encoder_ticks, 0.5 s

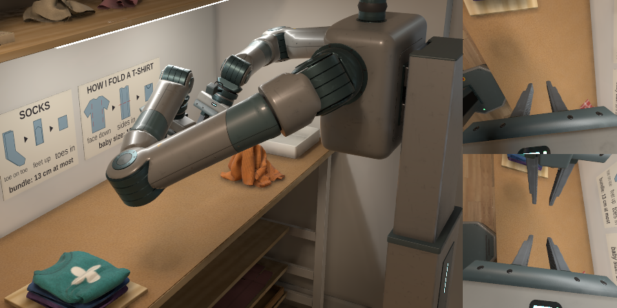R joints 79 25 -92 125 -125 74 24, 521 36 200, 32 34 -88, 94 -22 25, 36. L joints 57 38 -59 126 -119 104 154, 541 152 200, 24 -9 -97, 95 -16 25, 35. Torso joints 797. Base. Camera -417 1479 892, 46 -81 -37, -87 -49 -1
2947,2328,1001,3473,624,2894,2321,36,2697,2475,1382,3482,692,3227,3801,35,797,0,0,2048

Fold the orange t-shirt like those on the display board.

2948,2325,1000,3472,624,2896,2323,36,2695,2478,1384,3483,693,3224,3800,35,797,12,-73,2049
